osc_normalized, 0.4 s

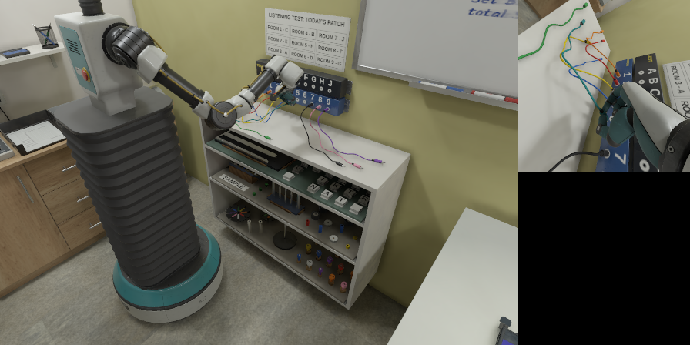R 580 -342 973, 51 -8 -86, 18 98 1, 1, tips 17 34 107, 18 57 108, 7 45 62, -10 43 56, -22 42 51. Base. Camera -459 -1155 1549, 58 57 -58, 68 -73 -3

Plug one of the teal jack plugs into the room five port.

[0.122, 0.075, -0.070, 0.124, -0.100, 0.251, 1.00, -0.012, -0.063, 0.045, -0.016, 0.062, 0.045, 0.000, 0.000, 0.000, 0.000, 0.000, 0.000, -0.002, 0.000, -0.008, 0.000, 0.000, 0.000]
